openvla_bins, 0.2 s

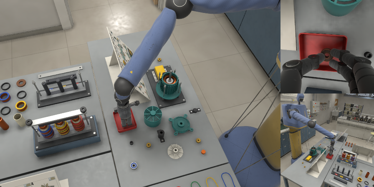R -86 144 1470, -1 51 86, 29 82 -49, 11, tips 0 -17 177, 15 17 178, -15 16 178. Base. Camera 1357, 0 -56 -83

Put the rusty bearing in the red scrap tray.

128 133 136 128 128 128 0 128 128 128 128 128 128 128 128 128 128 128 128
